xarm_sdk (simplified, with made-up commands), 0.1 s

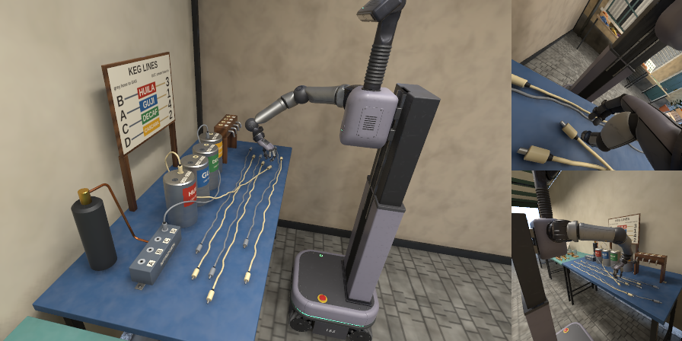R 434 -213 69, -7 -7 -100, -92 40 4, 19, tips 13 23 105, 20 55 105, 6 55 106, -9 34 55. Base. Camera 293 1119 726, 14 -87 -48, -98 -18 5
arm.set_servo_cartesian([433.5, -212.7, 68.7, 177.9, -5.0, -113.5])
arm.set_gripper_position(202)
arm.move_thumb(12.8, 23.4, 104.6)
arm.move_index(19.8, 55.2, 105.1)
arm.move_middle(5.5, 55.2, 105.8)
arm.move_ring(-8.8, 33.6, 55.1)
base.move(0.0, 0.0, 0.0)

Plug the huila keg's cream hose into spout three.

arm.set_servo_cartesian([431.9, -211.5, 36.8, 177.9, -5.0, -113.5])
arm.set_gripper_position(198)
arm.move_thumb(13.0, 23.9, 103.9)
arm.move_index(20.6, 55.3, 105.1)
arm.move_middle(5.5, 55.1, 105.8)
arm.move_ring(-8.8, 33.6, 55.2)
base.move(0.0, -0.1, 0.0)
